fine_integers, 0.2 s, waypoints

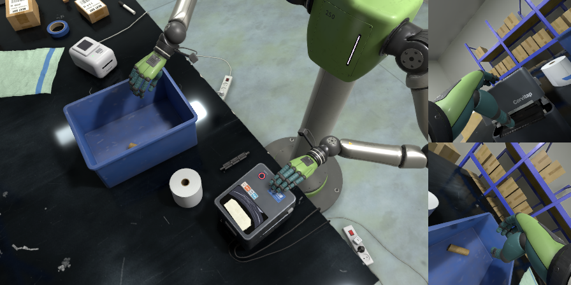R 653 -362 305, 41 -12 -91, 89 26 37, 38, tips 15 20 124, 21 73 125, 4 74 126, -13 74 121, -27 76 109. L 510 151 149, 77 -8 -63, -63 5 -78, 96, tips 16 11 123, 21 -106 124, 4 -106 126, -13 -107 122, -28 -105 102. Camera 985 386 1225, -34 -40 -85, -74 68 -3
65296,-36224,30533,16856,21470,2292,3841,1485,2001,12420,2067,7320,12531,373,7364,12550,-1265,7372,12133,-2746,7614,10946,50982,15137,14885,-16318,17790,-8571,9600,1563,1145,12329,2104,-10577,12419,379,-10632,12558,-1263,-10650,12191,-2795,-10454,10210

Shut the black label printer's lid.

65348,-36221,30488,16855,21478,2290,3810,1498,1938,12417,2064,7335,12532,377,7312,12542,-1260,7360,12128,-2741,7631,10946,49175,15245,14865,-17017,18551,-7701,9600,1561,1251,12327,2139,-10500,12491,385,-10565,12555,-1259,-10660,12189,-2779,-10423,10227
